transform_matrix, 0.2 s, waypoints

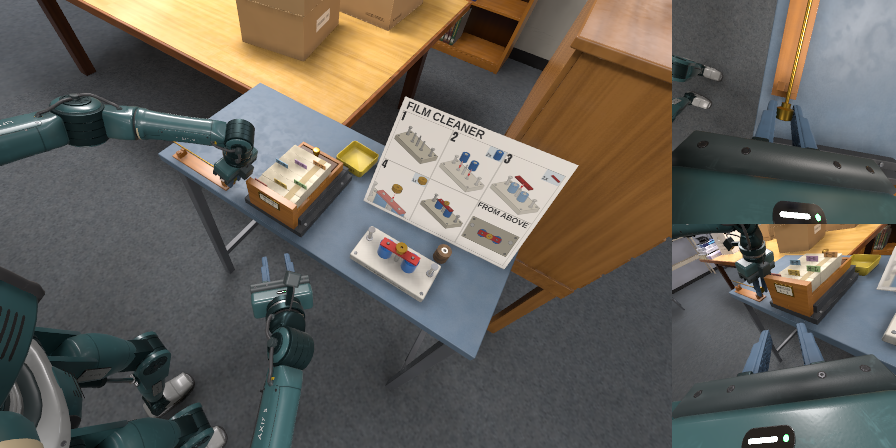R 480 -86 128, 44 84 -33, 88 -47 -3, 36. L 558 235 44, -8 32 -94, 97 26 0, 20. Base. Camera 330 -379 771, 41 37 -83, 75 -66 7
right matrix: 0.182 0.882 0.435 0.480 0.280 -0.471 0.837 -0.086 0.943 -0.030 -0.332 0.128; gripper: 0.036
left matrix: -0.243 0.966 -0.084 0.558 0.911 0.257 0.323 0.235 0.333 0.002 -0.943 0.044; gripper: 0.020
base: 0.000 0.000 0.000

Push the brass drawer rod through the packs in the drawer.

right matrix: 0.284 0.801 0.527 0.481 0.303 -0.597 0.743 -0.088 0.909 -0.051 -0.413 0.130
left matrix: -0.244 0.966 -0.086 0.557 0.910 0.258 0.325 0.235 0.336 0.001 -0.942 0.080; gripper: 0.000
